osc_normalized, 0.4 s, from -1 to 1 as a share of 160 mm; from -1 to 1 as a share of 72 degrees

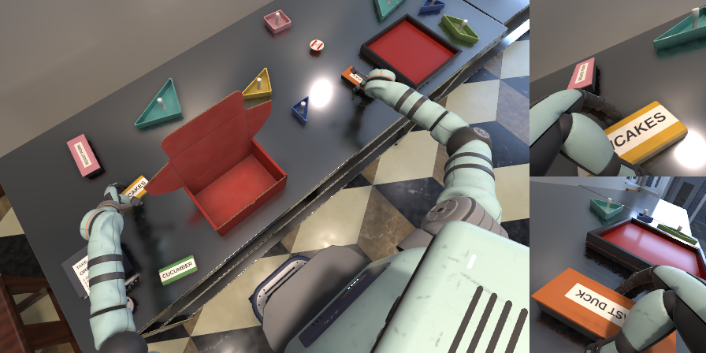R 486 -626 18, 44 -1 -90, 6 -100 4, 63, tips 13 1 105, 18 76 105, 4 78 105. L 652 230 14, 11 -39 -91, -99 -15 -6, 67, tips 13 1 105, 18 -78 106, 4 -79 105. Base. Camera 169 88 826, 30 -24 -92, -64 -77 -1

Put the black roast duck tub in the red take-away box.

[0.000, 0.000, 0.000, 0.000, 0.000, 0.000, -0.23, 0.000, 0.031, 0.000, 0.000, -0.024, 0.000, 0.000, -0.039, 0.000, 0.000, 0.000, 0.000, 0.000, 0.000, 0.000, -0.34, -0.002, -0.029, 0.000, 0.000, 0.028, 0.000, 0.001, 0.031, -0.001, 0.000, 0.000, 0.000]
